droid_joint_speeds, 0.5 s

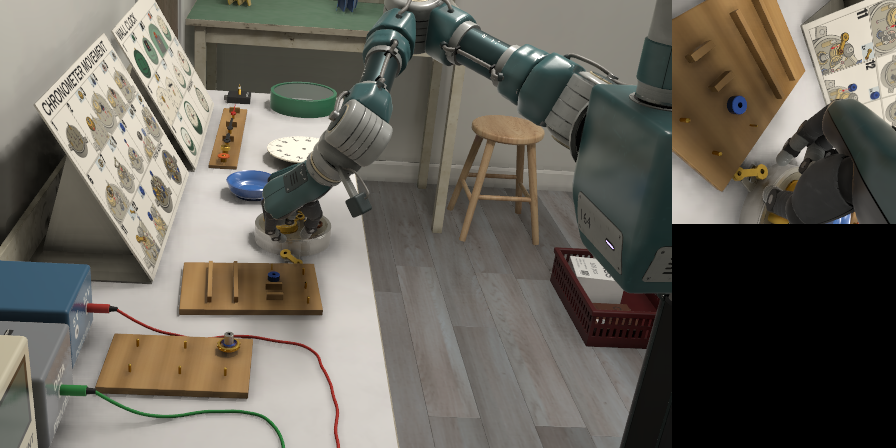R joints 113 51 -122 125 58 -85 65, 472 -225 57, -15 -48 -86, 98 1 -18, 10, tips 15 29 124, 15 65 125, 7 44 73, -9 40 65, -22 39 60. Torso joints 642. Camera 600 920 623, -15 -89 -43, -99 13 8

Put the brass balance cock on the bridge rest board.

[-0.01, 0.39, 0.03, 0.04, 0.00, 0.50, -0.42, 0.94, 0.001, 0.003, -0.001, 0.000, -0.002, 0.000, 0.000, -0.001, 0.004, -0.002, -0.001, 0.003, 0.002, 0.000, 0.000, 0.000]
